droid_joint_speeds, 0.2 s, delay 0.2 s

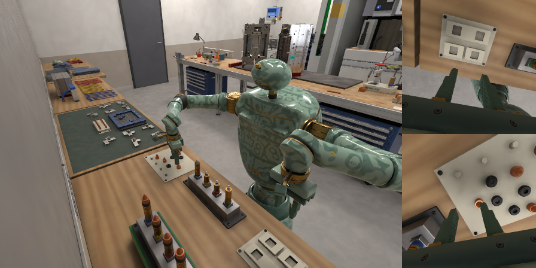R joints 97 52 -86 109 125 -112 106, 483 -240 78, 0 1 -100, -21 -98 -1, 40. L joints 125 69 -94 114 153 -130 94, 424 339 209, 0 -1 -100, 1 -100 1, 40. Torso joints 264. Base. Camera 865 565 700, -49 -73 -48, -82 57 -2

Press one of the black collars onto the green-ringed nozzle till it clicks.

[-0.17, 0.08, 0.03, -0.20, -0.16, 0.10, -0.39, 0.64, -0.01, 0.01, 0.00, -0.01, -0.01, 0.00, -0.01, 0.63, 0.000, 0.000, 0.000, 0.00]
